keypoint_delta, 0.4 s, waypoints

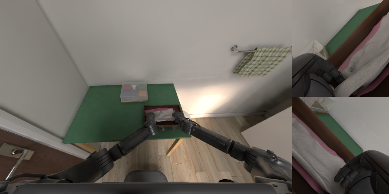R 227 695 380, 0 97 25, -13 -25 96, 26, tips 13 20 105, 18 59 105, 3 59 106, -10 59 102, -23 61 92. L 45 693 376, -1 97 26, -6 25 -96, 26, tips 13 -20 105, 18 -58 105, 4 -59 105, -10 -59 102, -23 -61 92. Base. Head 0 49. Camera 720, 0 75 66, 100 0 0

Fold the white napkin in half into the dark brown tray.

R509410473t500500500i500500500m500500500r500499500l500500500 L484443461501499504500501495t500500500i500500500m500500500r500501501l500500500 B500500500
